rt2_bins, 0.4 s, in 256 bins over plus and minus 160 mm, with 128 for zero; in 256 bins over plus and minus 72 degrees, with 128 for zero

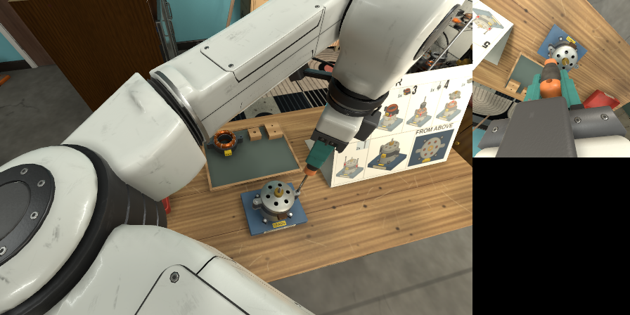R 701 -17 263, 1 1 -100, -73 69 0, 31. Base. Head -12 56. Camera 512 181 576, 55 -11 -83, -20 -98 0

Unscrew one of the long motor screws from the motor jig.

0 126 128 128 127 128 215 254 128 128 128 128 128
